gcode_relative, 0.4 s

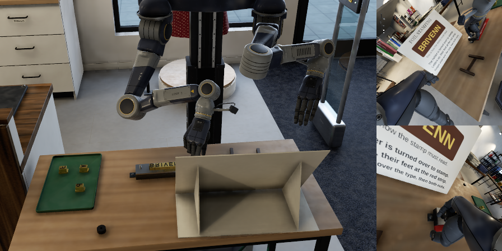R 394 -71 46, -1 0 -100, 88 -47 -1, 23, tips 15 18 124, 16 69 125, 6 43 74, -10 40 66, -21 39 59. L 319 302 162, 0 0 -100, -86 50 0, 96, tips 15 12 123, 21 -106 124, 4 -106 125, -13 -107 122, -28 -104 102. Base. Camera 1561 -201 927, -84 6 -54, 8 100 -1

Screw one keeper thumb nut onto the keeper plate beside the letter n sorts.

T1 G91 G1 X7.5 Y-18.2 Z0.2 A0.0 B0.0 C0.0 S26.7
T1 M100 (index) -1.3 4.8 0.7
T2 G91 G1 X0.0 Y0.7 Z-0.2
